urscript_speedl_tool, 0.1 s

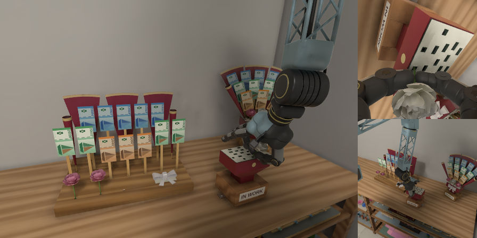R 255 313 567, -6 87 48, -63 -41 66, 0, tips 0 -16 157, 30 99 175, 0 6 159, -30 99 175. Base. Camera 490, 1 33 94, 100 -3 0

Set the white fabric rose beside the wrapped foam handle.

speedl(in_tool([0.000, 0.000, 0.000, 0.00, 0.00, 0.00]), a=5)
rq_move(251)
set_thumb([0.000, -0.018, -0.001])
set_index([0.000, 0.000, 0.000])
set_middle([0.000, 0.017, 0.001])
set_ring([0.000, 0.000, 0.000])
set_base([0.000, 0.000, 0.00])
